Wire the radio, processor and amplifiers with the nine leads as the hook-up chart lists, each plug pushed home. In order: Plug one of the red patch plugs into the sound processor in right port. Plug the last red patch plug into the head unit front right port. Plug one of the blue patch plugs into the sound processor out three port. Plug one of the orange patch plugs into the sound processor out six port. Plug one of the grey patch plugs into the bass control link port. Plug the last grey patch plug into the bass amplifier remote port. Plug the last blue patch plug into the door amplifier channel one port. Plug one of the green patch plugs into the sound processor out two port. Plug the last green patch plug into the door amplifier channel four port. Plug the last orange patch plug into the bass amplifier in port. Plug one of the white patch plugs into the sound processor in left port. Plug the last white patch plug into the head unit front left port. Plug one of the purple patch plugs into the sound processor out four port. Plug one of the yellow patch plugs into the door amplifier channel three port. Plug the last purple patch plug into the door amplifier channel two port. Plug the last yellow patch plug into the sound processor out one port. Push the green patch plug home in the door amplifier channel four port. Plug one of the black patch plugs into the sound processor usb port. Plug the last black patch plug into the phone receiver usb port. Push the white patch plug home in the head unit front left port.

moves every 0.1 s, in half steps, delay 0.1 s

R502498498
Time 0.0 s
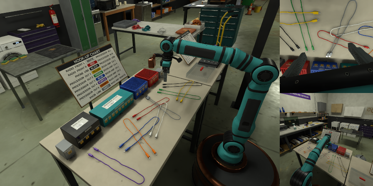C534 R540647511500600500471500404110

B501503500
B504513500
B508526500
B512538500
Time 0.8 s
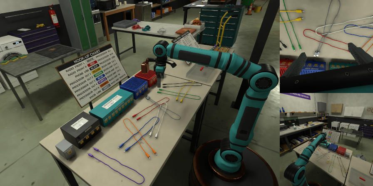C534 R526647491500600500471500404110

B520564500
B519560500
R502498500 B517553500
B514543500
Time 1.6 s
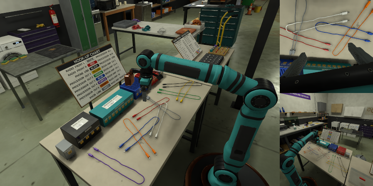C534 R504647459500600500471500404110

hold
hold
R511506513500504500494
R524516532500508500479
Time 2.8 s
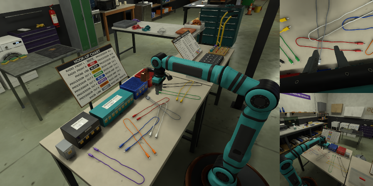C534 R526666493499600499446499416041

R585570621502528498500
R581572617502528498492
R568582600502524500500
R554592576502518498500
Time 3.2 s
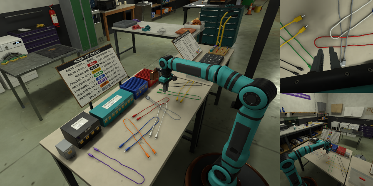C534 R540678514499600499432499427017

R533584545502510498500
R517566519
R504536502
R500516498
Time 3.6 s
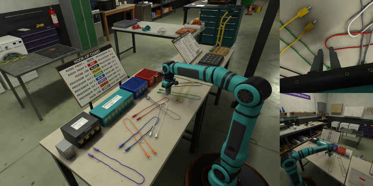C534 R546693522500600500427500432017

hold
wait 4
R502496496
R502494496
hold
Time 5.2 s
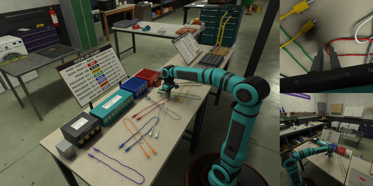C534 R546701523500600500434500425017

R502502498
hold
hold
R500496498
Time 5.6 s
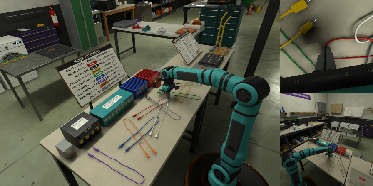C534 R546702523500600500434500425002

R496484494
R489464489
R478430478
R464400467
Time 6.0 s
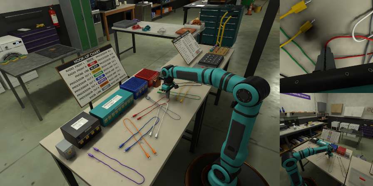C534 R544698522500600500434500425002

R449380456
R438378447
R430380440
R431382438
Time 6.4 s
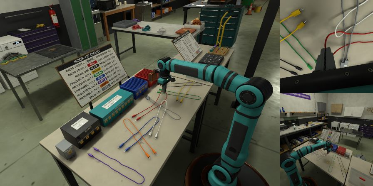C534 R535678514501600500434501425002

R442376447
R459370461
R478364478
R491362489
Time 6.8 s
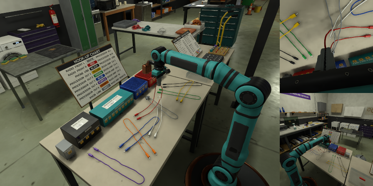C534 R525656506500600500434500425002

R496362496
R500362496
R502362498
R502362498502500502500
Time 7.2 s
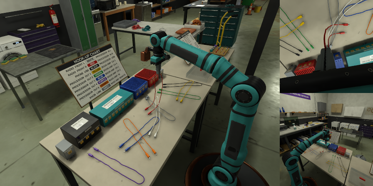C534 R524632505500600500434500425002

R500362500507500509500
R498362502515500515500
R498362502521500520500
R496362504522500522500
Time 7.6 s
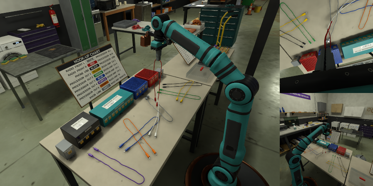C534 R524608506494600505434500425002

R496364504524500524500
R496372504522500524500
R498396504521500520500
R498426502515500515500
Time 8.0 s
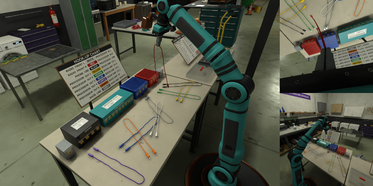C534 R523584506481596519434501425002

R498460500509500509500
hold
hold
hold
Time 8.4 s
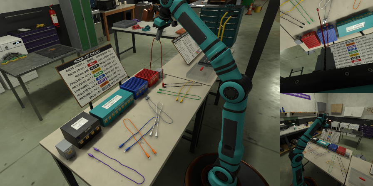C534 R523578507476594524434502425002

hold
hold
hold
hold
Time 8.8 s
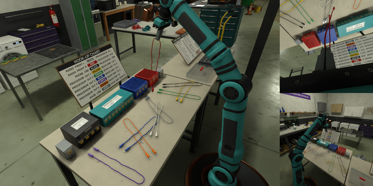C534 R523578507476594524434502425002

R494498494500498500500
R485502489500496500500
R469508480500494502500
R456514472500492500500
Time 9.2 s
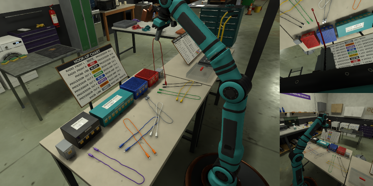C534 R521578506476594523435502424002

R446520468496490498500
R443528465492488493500
R445538464489490489500
R447546460489490489500
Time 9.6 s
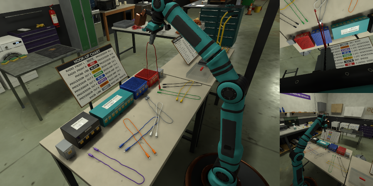C534 R511583501476595520440501420002

R445556456489490489500
R439564453489488489500
R436572451489488487500
R436576449491490487500
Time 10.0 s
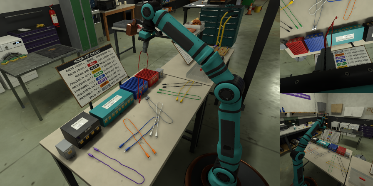C534 R501593494483598512445500417002

R438578441491492487500
R443572431491494487500
R448568424491496487500
R454564422491496487500
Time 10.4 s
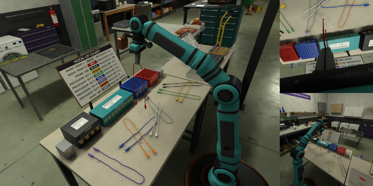C534 R490607483491599506449500414002

R460564423491498487500
R464566423491500487500
R456564416
R449560408
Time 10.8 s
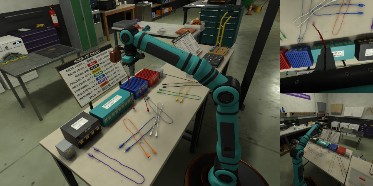C534 R482620470499600501450500414002

R444552397
R442548393
R442550393
R442558397
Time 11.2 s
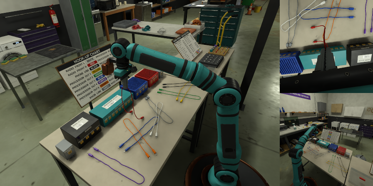C534 R472629452500600500450500414002

R445568401
R447576406
R451584412
R454588416
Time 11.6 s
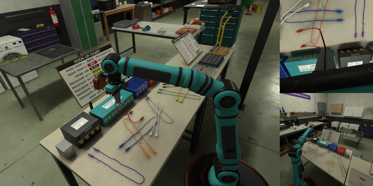C534 R461642434500600500450500414002

R458594424
R461596429
R465600437
R470602446
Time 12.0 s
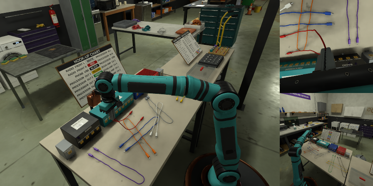C534 R453659421500600500450500414002

R474604452
R477604458
R481596462
R486584471
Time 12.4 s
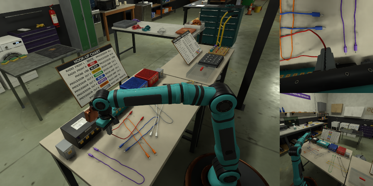C534 R448678412500600500450500414002

R490568477
R493558483
R493554487
R495550490
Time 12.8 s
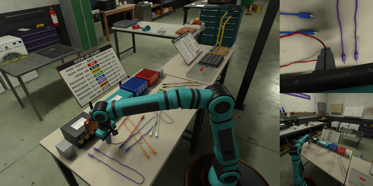C534 R446691408500600500450500414002

R496540494
R500528496500500500500
R502512498
hold
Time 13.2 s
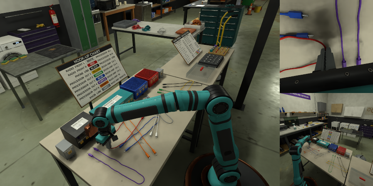C534 R445699406500600500450500414002

R502498500
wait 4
R504496504
hold
hold
hold
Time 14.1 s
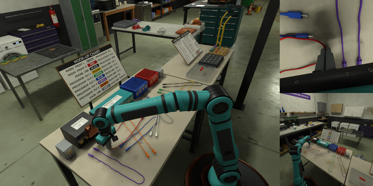C534 R445699406500600500450500414002

hold
R502498502500500500520
hold
hold
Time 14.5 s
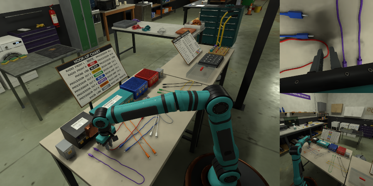C534 R445699407500600500450500414022

hold
R502488500
R502472500
R508444507500504500500
R515410515500510502500
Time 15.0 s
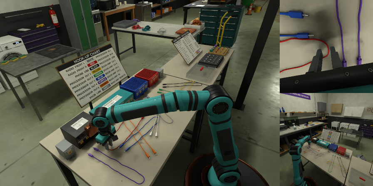C534 R445698407500600500450500414022

R533406541502526502500
R560432575502550504500
R582468605504570502503
R595488620504582504500
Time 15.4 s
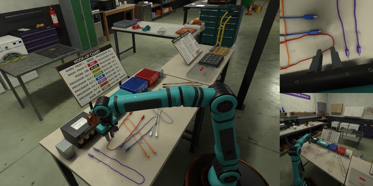C534 R450684413499600501438500422022

R597496622506584502500
R597498622506584502500
R597498622506582500500
R597498622506582500500
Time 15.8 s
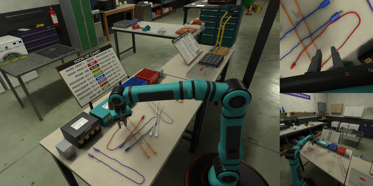C534 R467682434498600504407499462025

R599498622506582498503
R599500622508584499500
R592514611508576499500
R577538592506564498500
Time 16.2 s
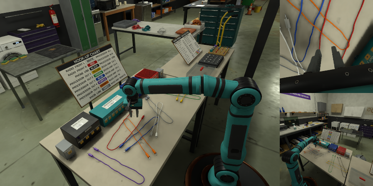C534 R484682455500600507401500512028

R553556564504544496500
R527560534
R509544511502508498500
R502524500
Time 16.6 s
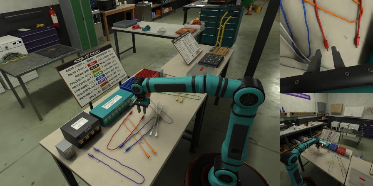C534 R494690469504600508410500543028

hold
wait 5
R500498498
hold
hold
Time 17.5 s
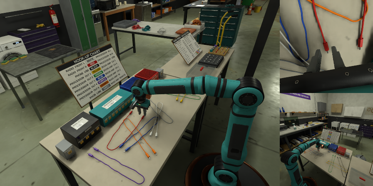C534 R494694469504600509410500543028

R502498498
hold
R502500498
R502514498500498500500
R502528496
R502538498
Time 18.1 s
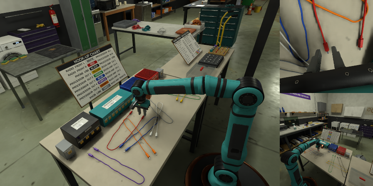C534 R494694469504600509410500543028

R502536498
R502524500
R502514498500500500472
hold
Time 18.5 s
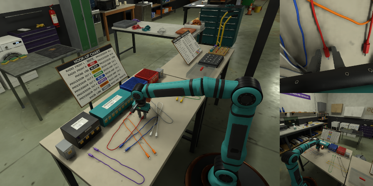C534 R494701468504600509409500542028

hold
hold
R502498498
R498484498
R492464495500496500500
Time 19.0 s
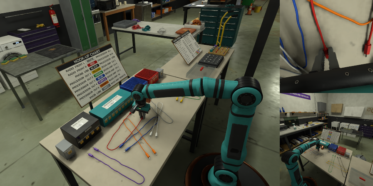C534 R494702468504600509409500542012

R475430492500486500500
R459408487500472500500
R437416481500446500500
R425446478500422500500
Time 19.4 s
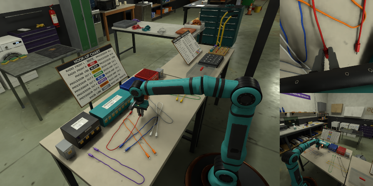C534 R490692467504600509406500535012

R419478478500406500500
R420494476500400502500
R424498476500400502500
R424500476498400502500
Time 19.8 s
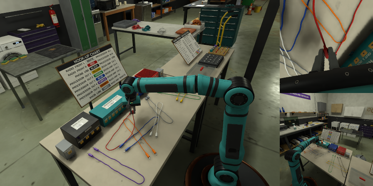C534 R477685463499599510401501484012

R423504478498404502500
R423512484498410502500
R430530497500432502500
R437546511500456502500
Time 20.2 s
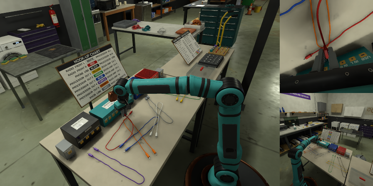C534 R463686460494600507428500431012

R450542520
R462522521500492502500
R481504513
R494498506
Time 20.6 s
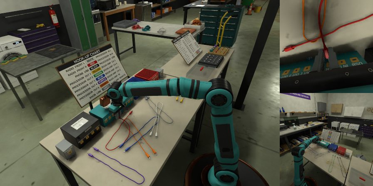C534 R453693462492600505443500418012

hold
hold
R500498502498502498500
R498496506
R493496508
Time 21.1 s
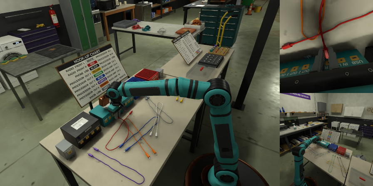C534 R452693463492600505443500418012

R487496509
R479498514
R472498520
R477498518
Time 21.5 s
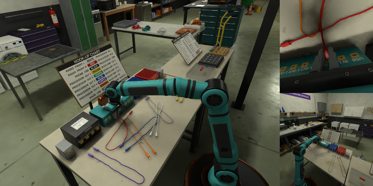C534 R450693465493600505442500418012

hold
hold
hold
R498498502
R502498498
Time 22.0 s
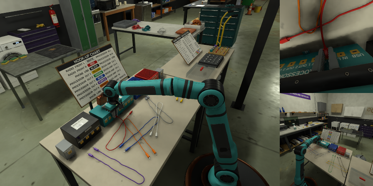C534 R448693466494600504443500418012

R504498498502500502500
hold
hold
R502498500500500500516
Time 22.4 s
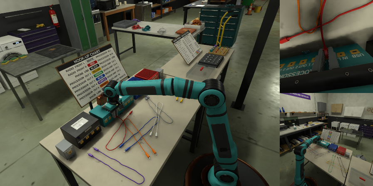C534 R448693466493600505443500418012

hold
hold
hold
R504494498
R506480496
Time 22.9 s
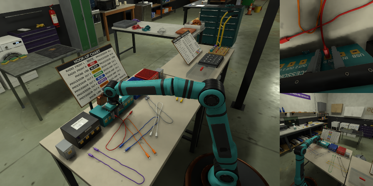C534 R448693466493600505443500418028

R512462497502504502500
R526444504504526504500
R541438513507554509500
R552452526513580511500
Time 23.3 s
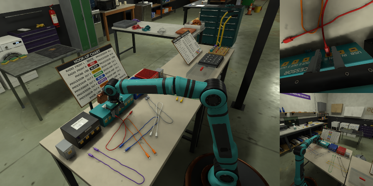C534 R449688466493600506439500421028

R557474537517594511503
R559492543519600510500
R561498545521602508500
R563498543522604504500
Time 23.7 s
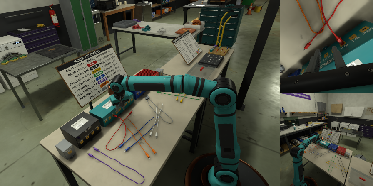C534 R459682472493598518407500463031

R563500539522602500500
R559522537520594496500
R552544530519580493500
R533556519513552493500
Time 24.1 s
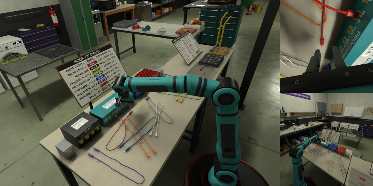C534 R470683479507595531403499524031

R515554507
R506534500
hold
hold
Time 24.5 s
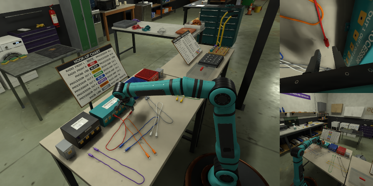C534 R474693482517593534411500546031

hold
hold
R502514496500500500508
R504528494
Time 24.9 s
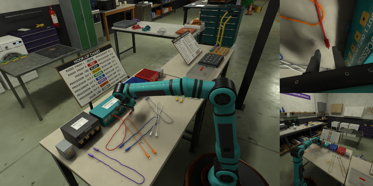C534 R474693482517593534411500545032

R504538494
R502536496
R502526498
R502514500500500500461
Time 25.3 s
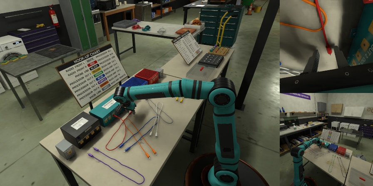C534 R474700481517593534411500545039

hold
hold
hold
R500496498
